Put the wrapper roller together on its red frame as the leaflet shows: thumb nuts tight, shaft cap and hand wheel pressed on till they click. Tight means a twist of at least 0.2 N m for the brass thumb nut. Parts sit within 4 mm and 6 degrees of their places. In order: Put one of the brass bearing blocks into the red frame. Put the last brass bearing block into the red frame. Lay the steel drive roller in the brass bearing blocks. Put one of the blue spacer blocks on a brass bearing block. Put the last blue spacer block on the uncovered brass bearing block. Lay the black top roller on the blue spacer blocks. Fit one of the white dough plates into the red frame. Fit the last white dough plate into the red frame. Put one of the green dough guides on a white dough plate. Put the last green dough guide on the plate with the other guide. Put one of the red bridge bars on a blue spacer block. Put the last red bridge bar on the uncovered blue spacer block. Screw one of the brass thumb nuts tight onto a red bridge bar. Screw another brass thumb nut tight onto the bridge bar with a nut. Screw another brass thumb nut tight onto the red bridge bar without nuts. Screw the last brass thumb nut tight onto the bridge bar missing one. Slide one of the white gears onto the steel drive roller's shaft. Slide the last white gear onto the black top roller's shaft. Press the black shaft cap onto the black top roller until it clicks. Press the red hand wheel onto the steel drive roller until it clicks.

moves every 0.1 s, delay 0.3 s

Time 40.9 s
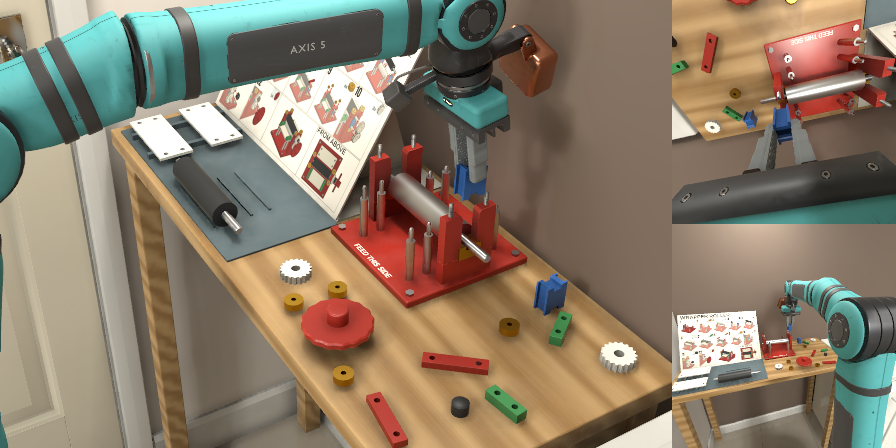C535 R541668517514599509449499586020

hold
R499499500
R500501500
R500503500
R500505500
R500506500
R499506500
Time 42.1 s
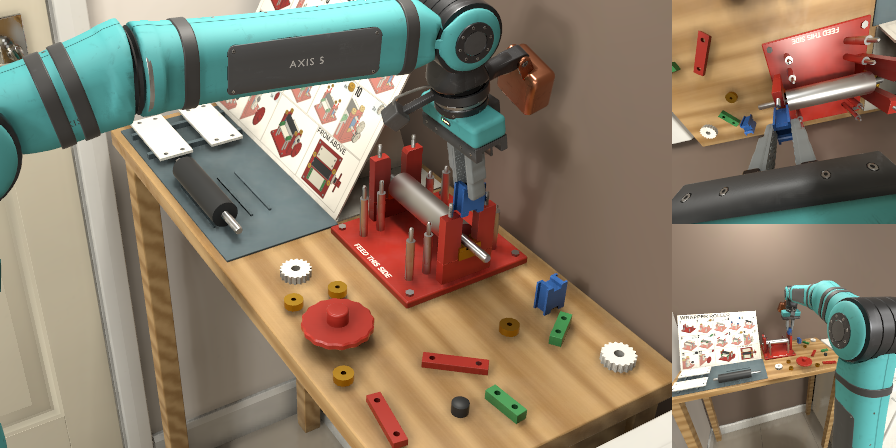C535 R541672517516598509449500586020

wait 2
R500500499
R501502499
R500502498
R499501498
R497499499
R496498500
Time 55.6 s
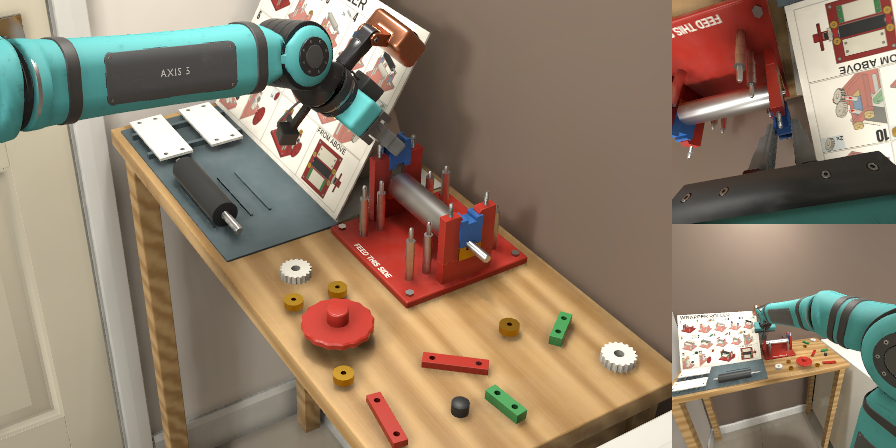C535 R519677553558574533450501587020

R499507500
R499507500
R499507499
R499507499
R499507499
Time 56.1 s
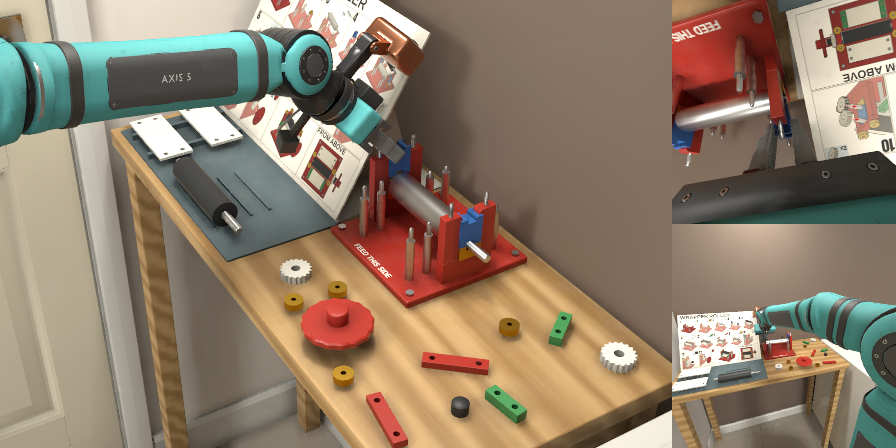C535 R519680553558574533450501587020

R500506500
R500505500
hold
R499501500501500500510
R499499500501500500506
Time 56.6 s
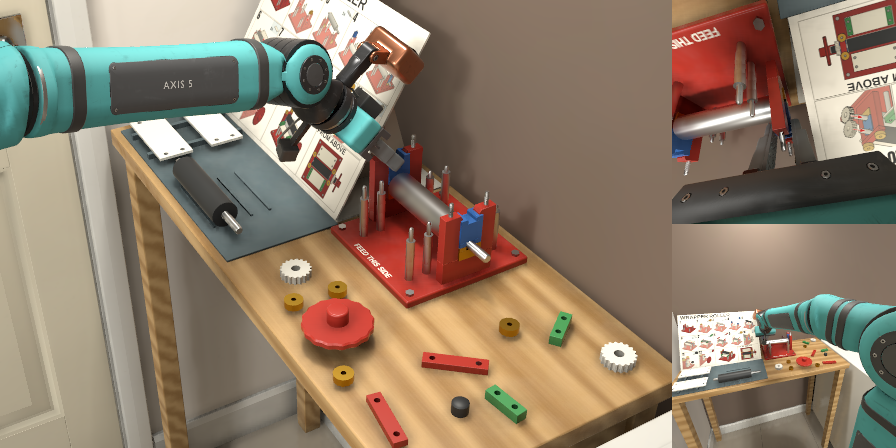C535 R519683553558574533450501587020

R499499499
hold
hold
hold
R499485499
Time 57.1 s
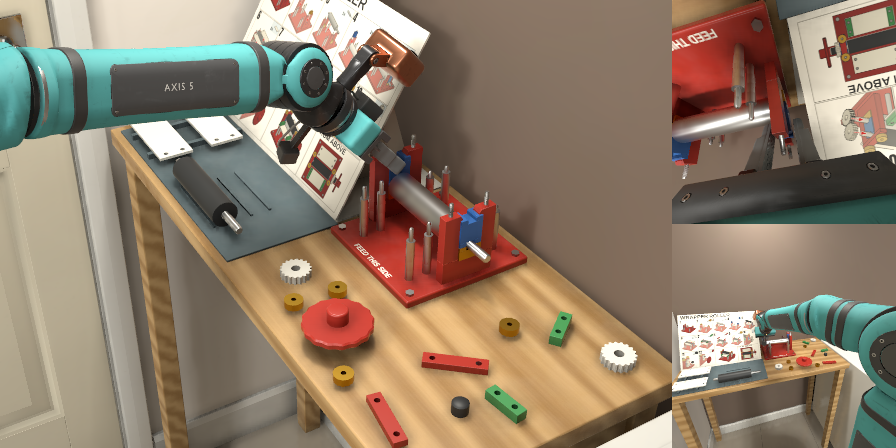C535 R519684553558574534450500587026

R499470499
R498450499
R495438499499502501503
R483438499498509504500
R468446498496517508505
R452466497496526511500
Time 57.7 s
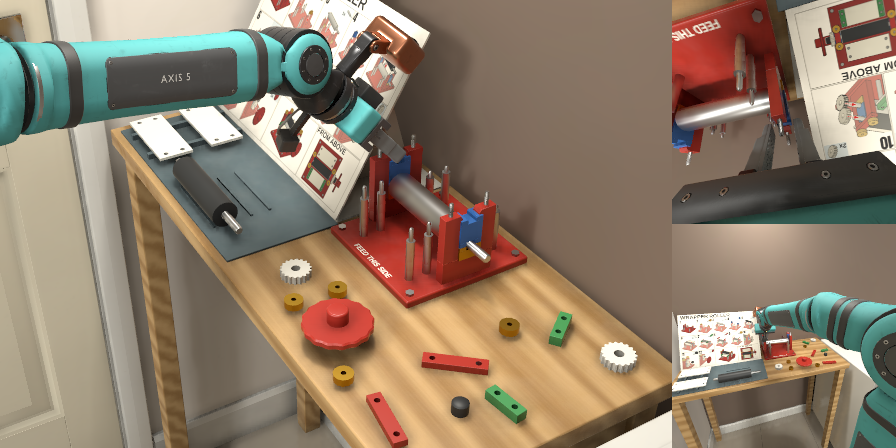C535 R519675553558574534450500587026

R442486496496531513504
R437502496496534515500
R435512497497535516504
R436517499498535517500
R437520502500535517504
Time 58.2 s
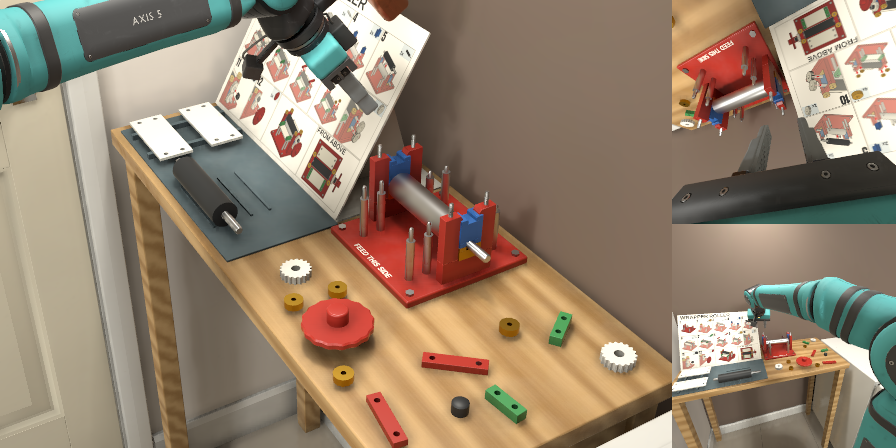C535 R504659552555582515475499597036

R440523504502535517500
R442526506503535517504
R446529509505535517500
R449532511506535516504
R452535514508536515500
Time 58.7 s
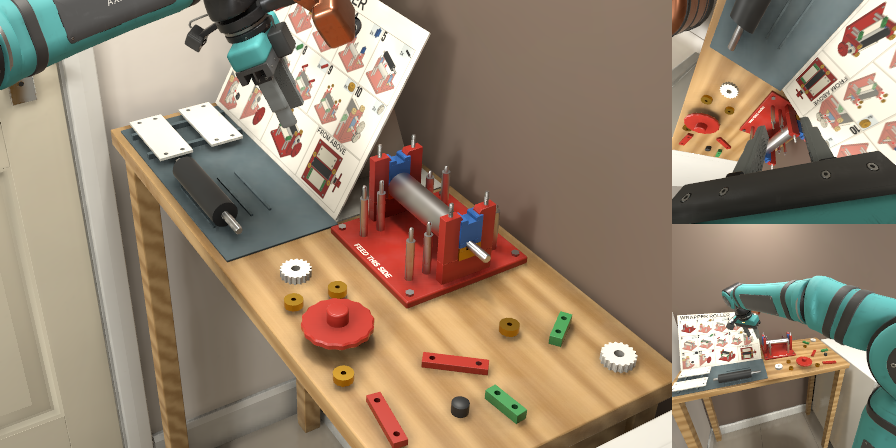C535 R480666553537593493523499597048

R455538516509536514504
R457539518511535514500
R459539518512534512500
R467538515510528510500
R475535511508520507500
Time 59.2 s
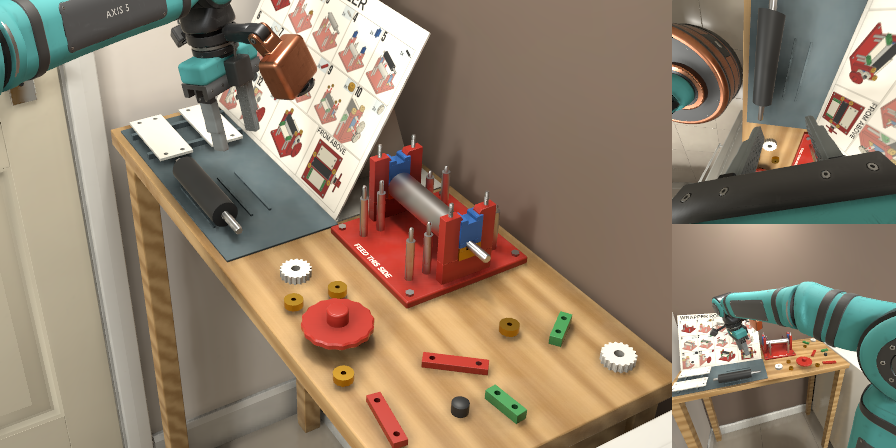C535 R461679558513599490566499576056

R486526507505512504500
hold
hold
hold
hold
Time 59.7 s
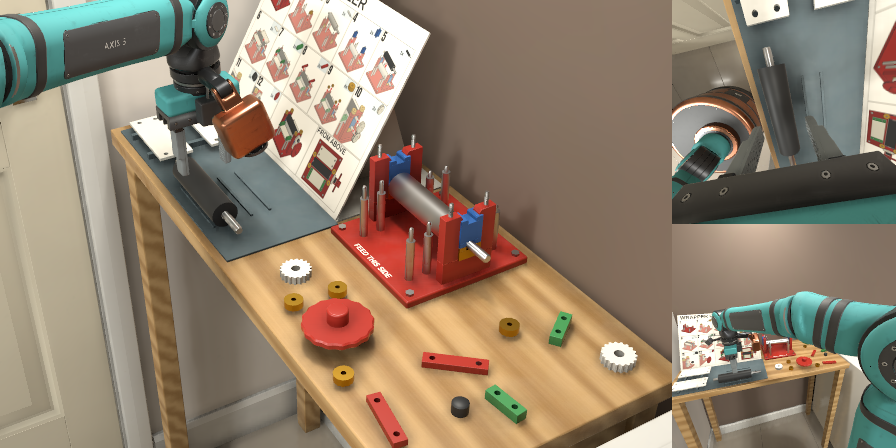C535 R450693563501600499586500551056

R499511498
R499522497500501500500
R499529497
R499526498
R499517499
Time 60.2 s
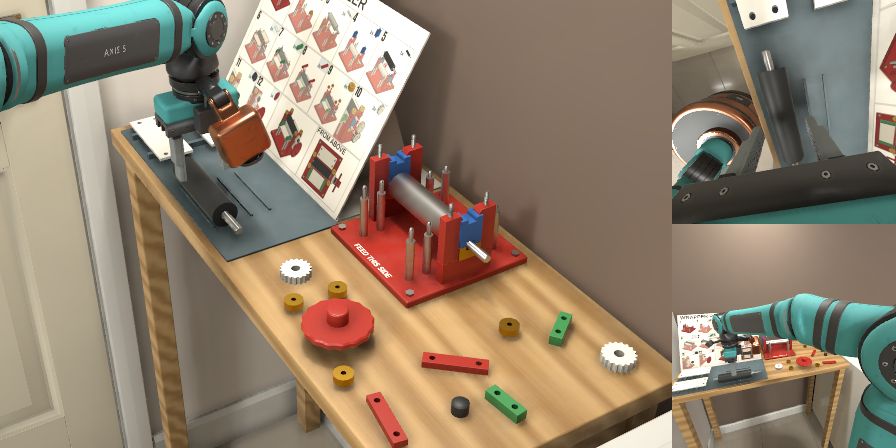C535 R450697563500600500586500550056

hold
hold
hold
R500499499500500500471
hold
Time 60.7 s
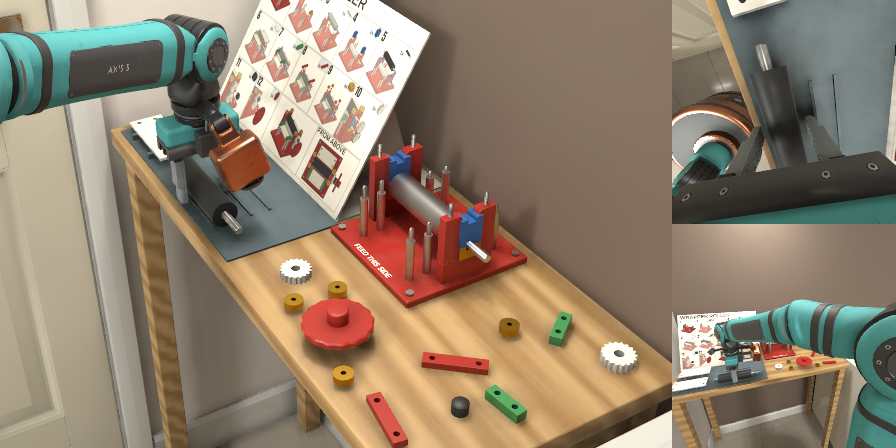C535 R450704563500600500587500550056

hold
hold
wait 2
R501485498
R504471497
R517457493
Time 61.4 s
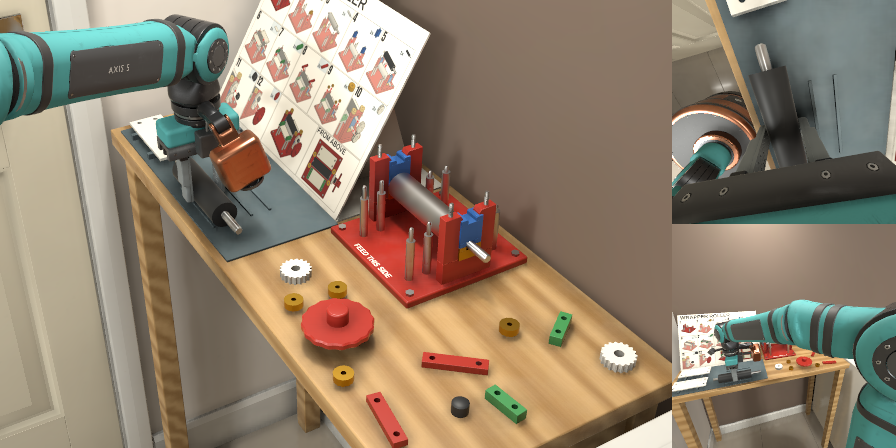C535 R450704563500600500587500550039

R531450488
R544449484
R550449482
R552450481
R552450481
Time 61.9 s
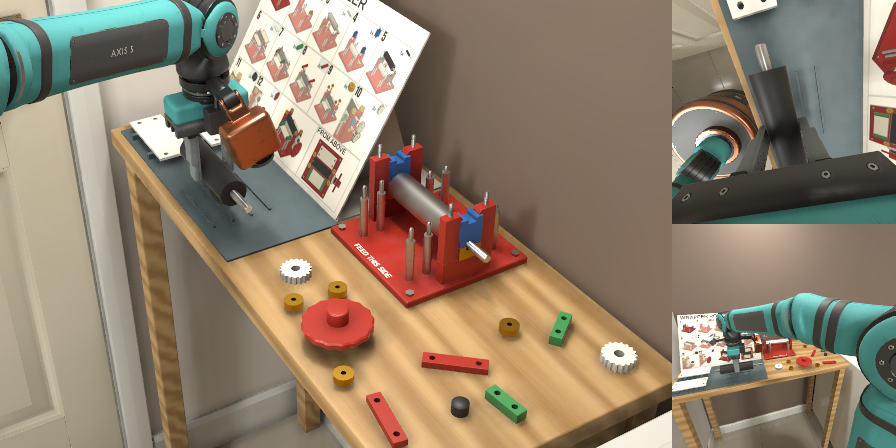C535 R457690560500600500587500550039

R553452480
R555455480
R558459479
R560464478500499500500
R563471477
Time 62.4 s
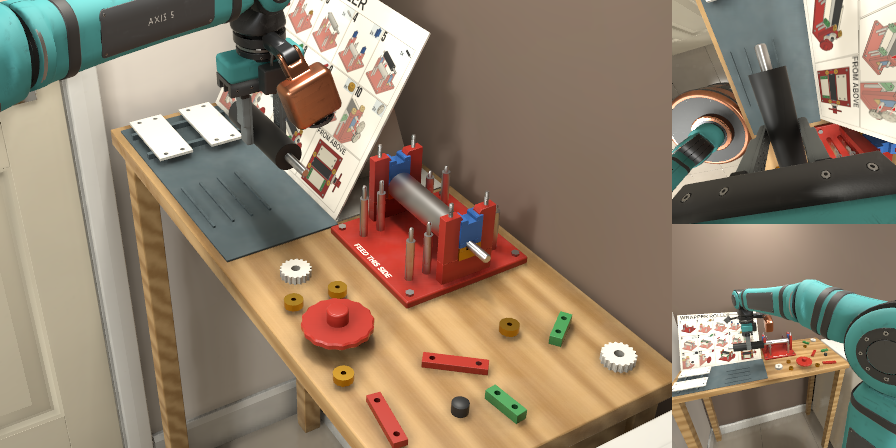C535 R478671553500600500587500550039

R565477476
R567485475
R569491475
R569499475
R567507476
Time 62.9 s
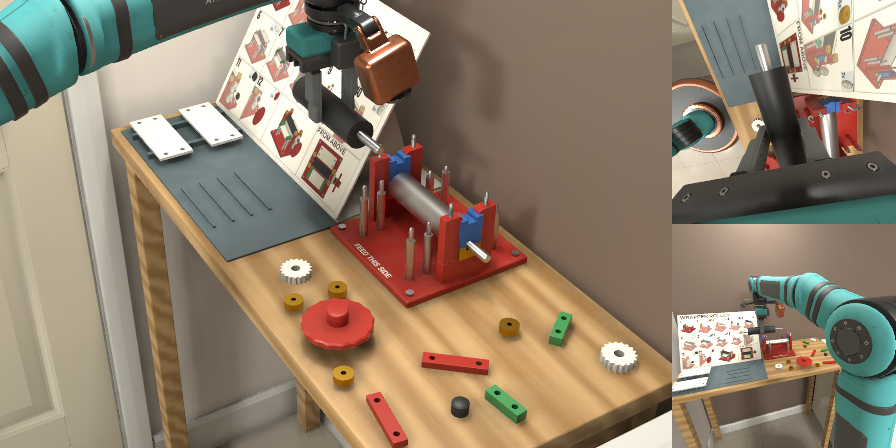C535 R503660545499600500586501551039

R557523479
R544538484
R527544490
R514540495
R504527498
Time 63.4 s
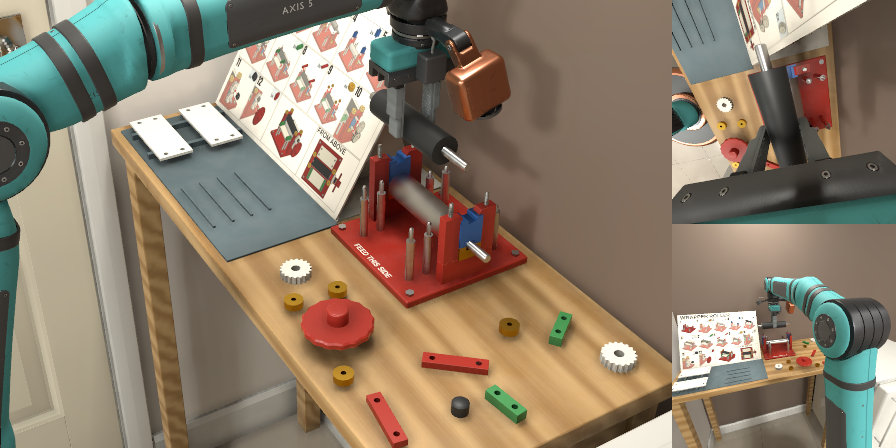C535 R527665537499600500586501551039

hold
hold
hold
hold
hold
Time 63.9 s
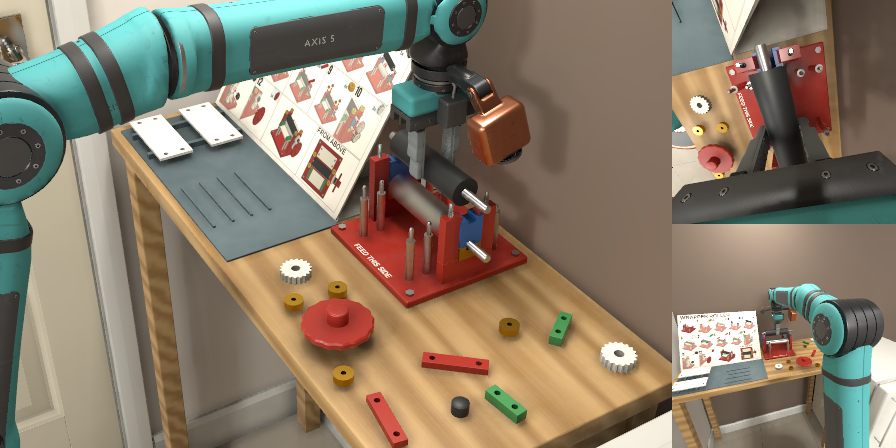C535 R531676535500600500586500550039

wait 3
R499498500
hold
hold
R499499500
R498501500
R498503500
R499504500
R499504499
R499505499
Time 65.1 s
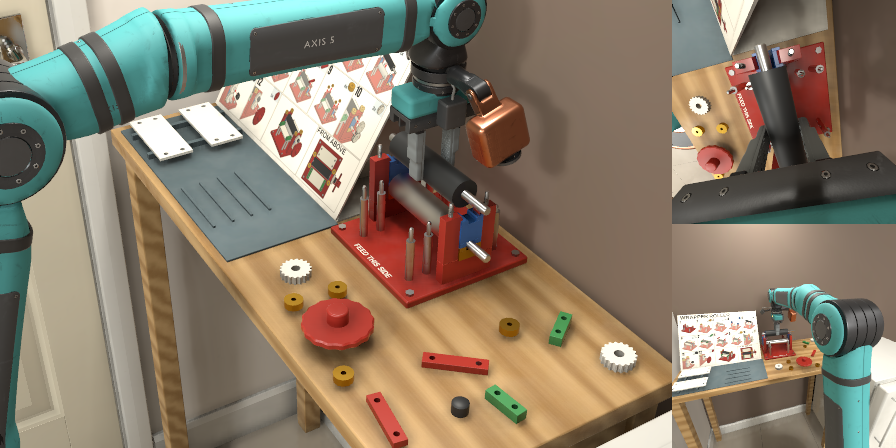C535 R531677536500600500586500550039

R499505499
R499504500
R499504500
R499504500
R499505499
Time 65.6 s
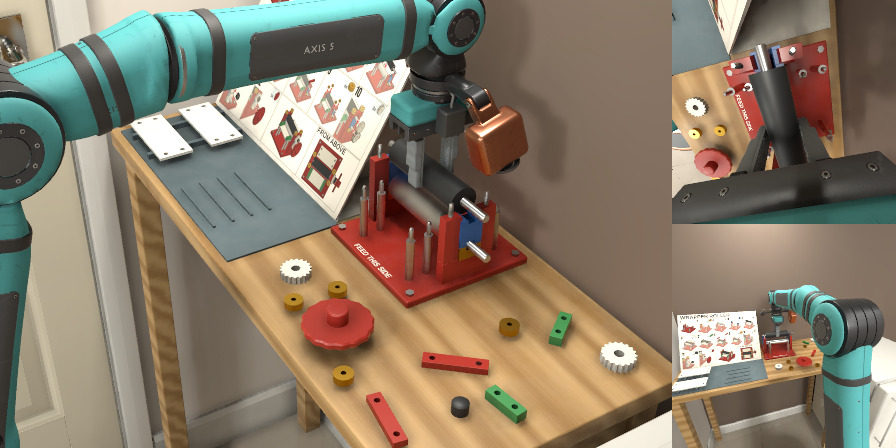C535 R531680535500600500586500550039

R499505499
R499504499
hold
R499500500500500499510
R499499500500500500506
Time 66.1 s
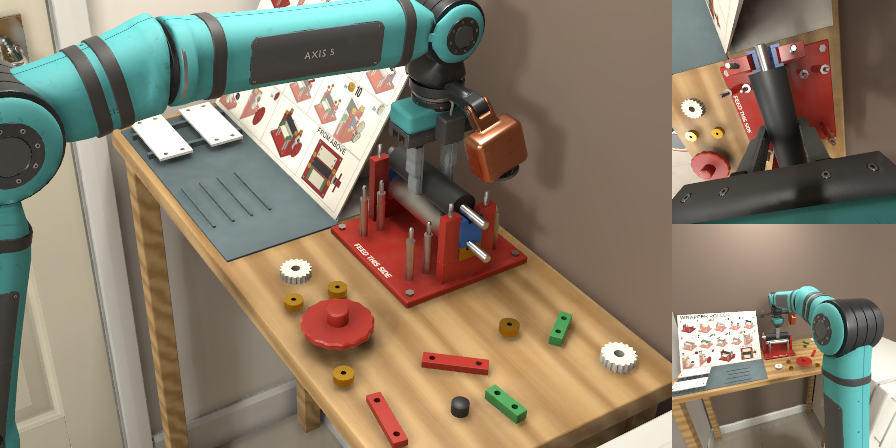C535 R531683535500600500586500550039

hold
hold
hold
hold
R499484500
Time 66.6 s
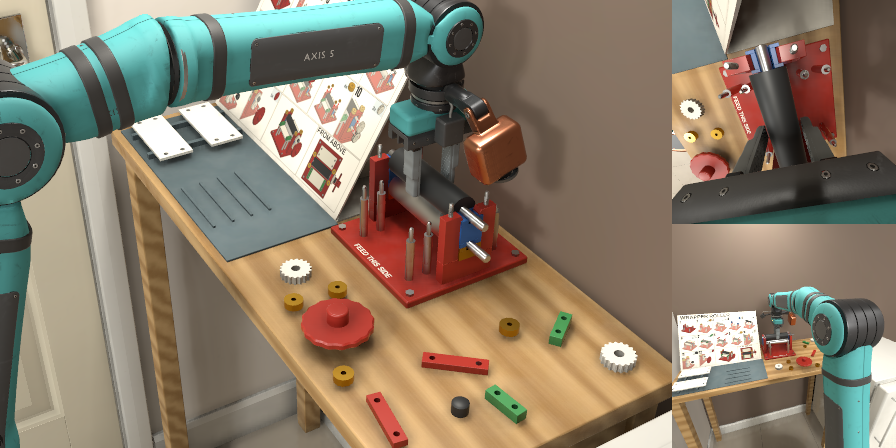C535 R531683536500600500586501550045

R498469500
R492452505
R482446511500500500504
R467459522
R453478531500500500506
R444497538
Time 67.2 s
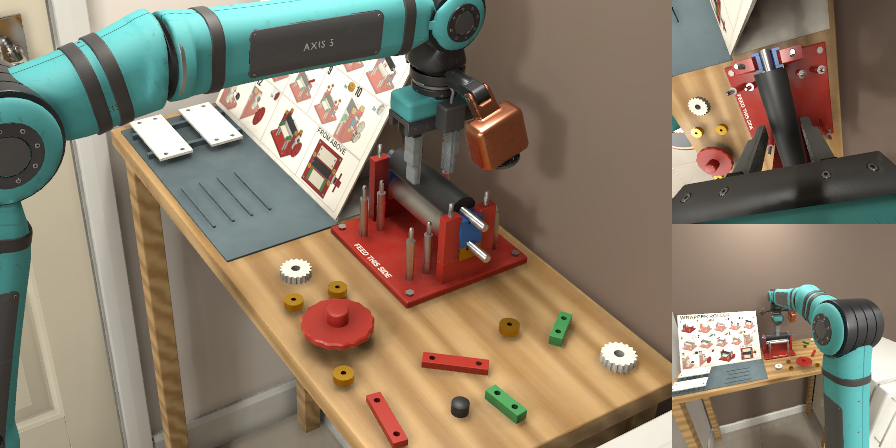C535 R530674536500600500586500550045

R439508541500500500503
R438513541
R438515541
R438516541
R438516541501500500505
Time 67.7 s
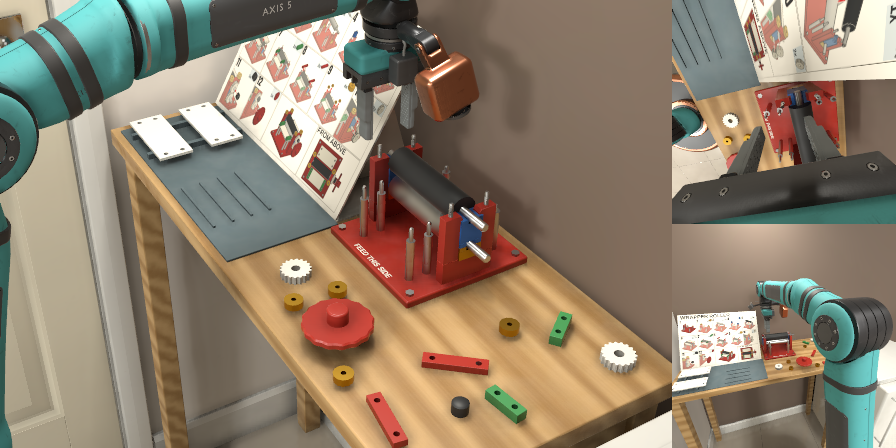C535 R511668549500600499586500550054

R438515541
R438515541501500500503
R438515542
R439516542500500501503
R439516541
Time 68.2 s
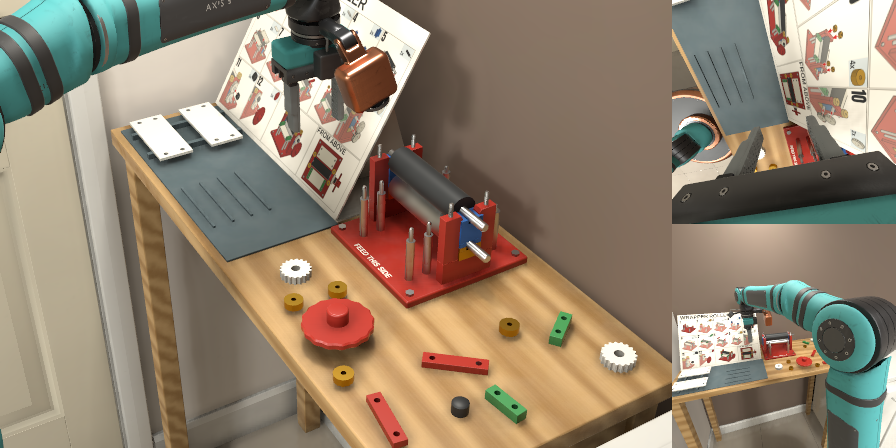C535 R487674565501600500586500550062

R439516541
R438516541
R438516541501499501505
R438516541
R439515541501499501503
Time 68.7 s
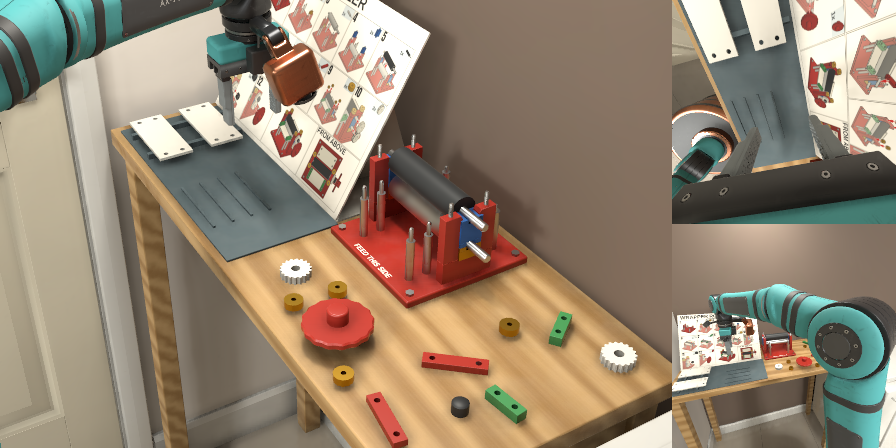C535 R463681582500600499587500550065

R439515542
R441516540
R451520533
R464522523
R480517513
